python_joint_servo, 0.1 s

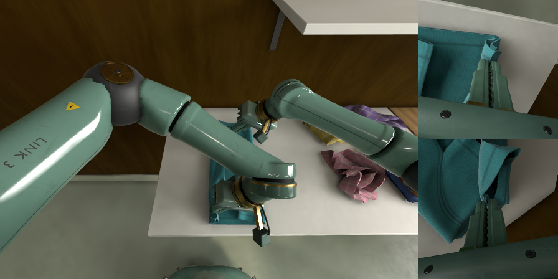R joints 70 39 -65 103 88 -75 83, 563 -94 842, 30 47 -83, 0 87 50, 2. L joints 103 -15 -115 99 -118 109 -103, 315 -23 798, 0 44 -90, 0 90 44, 3. Torso joints 237. Base. Head 0 52. Camera 186 0 1264, 61 0 -79, 0 -100 0
right.servo_j([1.217, 0.684, -1.138, 1.804, 1.531, -1.312, 1.448])
right.gripper.move(0.002)
left.servo_j([1.801, -0.254, -2.000, 1.719, -2.055, 1.896, -1.805])
left.gripper.move(0.003)
torso.move(0.237)
base.move(0.000, 0.000, 0.000)
head.move(0.001, 0.909)

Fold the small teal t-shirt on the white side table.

right.servo_j([1.161, 0.728, -1.110, 1.794, 1.541, -1.234, 1.354])
right.gripper.move(0.006)
left.servo_j([1.798, -0.293, -2.018, 1.672, -2.040, 1.917, -1.830])
left.gripper.move(0.000)
